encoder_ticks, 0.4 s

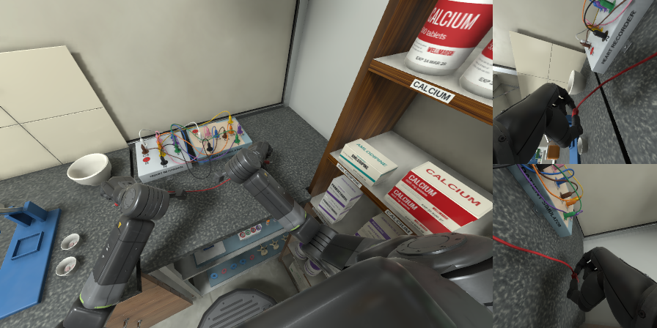R joints 20 12 -26 111 -35 -100 15, 469 -267 66, 1 -59 -80, 96 -23 18, 2, tips 18 34 106, 19 58 108, 7 45 64, -10 42 56, -22 42 51. L joints 24 13 -39 113 -35 -103 21, 468 209 87, 14 61 -78, -96 -12 -26, 2, tips 18 -34 106, 19 -57 108, 7 -45 64, -10 -43 56, -22 -42 51. Torso joints 381. Base. Camera 65 -30 571, 62 -25 -74, -37 -93 0
2280,2180,1754,3308,1645,910,2222,2,18,34,106,19,58,108,7,45,64,-10,42,56,-22,42,51,2326,2200,1610,3339,1644,873,2284,2,18,-34,106,19,-57,108,7,-45,64,-10,-43,56,-22,-42,51,381,0,0,2048

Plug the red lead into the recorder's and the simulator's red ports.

2360,2184,1781,3311,1807,957,2284,0,18,36,105,19,54,106,7,45,64,-10,42,56,-22,42,52,2318,2224,1732,3384,1738,995,2363,1,18,-37,104,19,-54,106,7,-45,63,-10,-43,56,-22,-41,51,381,0,0,2048
